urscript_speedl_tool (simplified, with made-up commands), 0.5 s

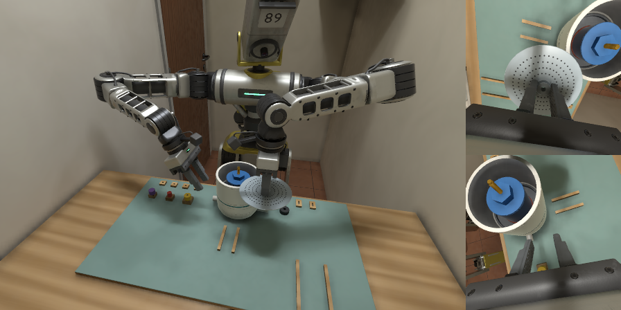R -90 447 561, 48 87 -13, -27 1 -96, 36. L 88 397 478, 1 100 0, 20 0 98, 23. Base. Camera 583, 0 53 85, 100 -1 0

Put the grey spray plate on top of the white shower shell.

right: speedl(in_tool([-0.038, -0.078, 0.119, 0.06, 0.36, -0.13]), a=5)
right: rq_move(172)
left: speedl(in_tool([0.155, -0.027, -0.030, 0.00, 0.00, 0.00]), a=5)
left: rq_move(254)
set_base([0.000, 0.000, 0.000])
